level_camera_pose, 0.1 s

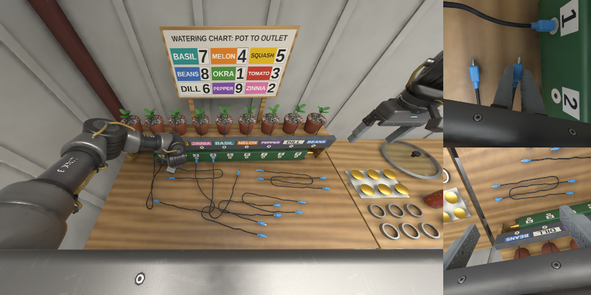R 465 342 303, 0 100 0, -100 0 0, 110. L -282 731 433, -38 87 30, 26 -21 94, 12. Base. Head 0 52. Camera 783, 0 79 62, 100 0 0
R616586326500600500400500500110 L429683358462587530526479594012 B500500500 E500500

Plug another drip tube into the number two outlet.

R616585326 L430675358469590530532480593000
